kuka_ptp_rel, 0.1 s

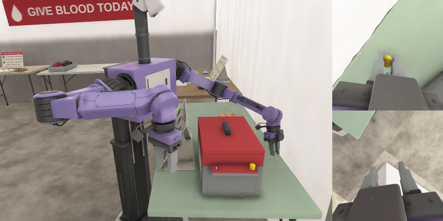R joints 149 83 37 118 -45 -112 -11, 419 -380 317, 0 0 -100, 98 -18 0, 45. L joints 56 36 115 56 -90 -77 7, 640 310 54, 18 -10 -98, -50 -86 -1, 19. Torso joints 780. Base. Camera 766 -859 724, -54 76 -36, 83 56 -5

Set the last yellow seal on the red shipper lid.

R: PTP_REL {A1 0.01, A2 -0.03, A3 0.01, A4 -0.03, A5 0.05, A6 -0.02, A7 0.00}
L: PTP_REL {A1 1.57, A2 1.61, A3 0.28, A4 2.93, A5 1.84, A6 -3.24, A7 2.48}
L: GRIP(0.0)
